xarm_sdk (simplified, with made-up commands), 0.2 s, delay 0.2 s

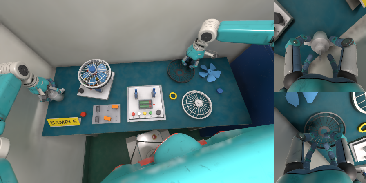R 485 -295 96, -1 1 -100, 0 100 1, 30, tips 0 -22 123, 21 0 123, 0 21 123, -21 0 123. L 540 470 81, 1 0 -100, -94 33 -1, 66, tips 0 40 123, 40 0 123, 0 -40 123, -40 0 123. Base. Camera 168 91 694, 37 -9 -93, -29 -96 -2
right.set_servo_cartesian([485.1, -295.0, 95.7, 179.4, -0.4, 179.8])
right.set_gripper_position(199)
right.move_thumb(0.0, -21.6, 123.0)
right.move_index(21.1, 0.0, 122.9)
right.move_middle(0.0, 21.3, 122.8)
right.move_ring(-20.8, 0.0, 122.7)
left.set_servo_cartesian([539.6, 469.7, 80.8, -179.7, 0.3, -109.2])
left.set_gripper_position(445)
left.move_thumb(0.0, 39.6, 122.7)
left.move_index(39.7, 0.0, 123.1)
left.move_middle(0.0, -39.8, 122.8)
left.move_ring(-39.9, 0.0, 123.0)
base.move(0.0, 0.0, 0.0)

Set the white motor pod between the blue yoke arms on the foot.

right.set_servo_cartesian([485.1, -295.2, 95.6, 179.4, -0.4, 179.8])
right.set_gripper_position(202)
right.move_thumb(0.0, -22.0, 123.1)
right.move_index(21.3, 0.0, 123.1)
right.move_middle(0.0, 21.4, 123.0)
right.move_ring(-21.0, 0.0, 123.0)
left.set_servo_cartesian([539.2, 469.6, 60.4, -179.8, 0.3, -109.2])
left.set_gripper_position(321)
left.move_thumb(0.0, 28.6, 122.7)
left.move_index(27.7, 0.0, 123.1)
left.move_middle(0.0, -27.8, 122.8)
left.move_ring(-27.9, 0.0, 123.0)
